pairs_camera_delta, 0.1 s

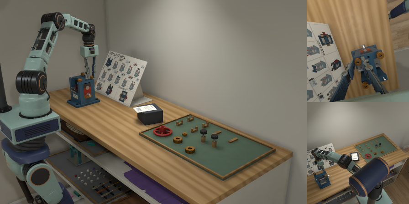R -386 -169 2228, 1 93 36, -78 23 -58, 24. Base. Camera 830, -1 -93 -36

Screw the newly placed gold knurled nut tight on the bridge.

position x=+1 y=+0 z=+0 rotation rx=+0.0 ry=+24.7 rz=+9.3 grip=-11 | base forward=+0 left=+0 turn_left=+0.0
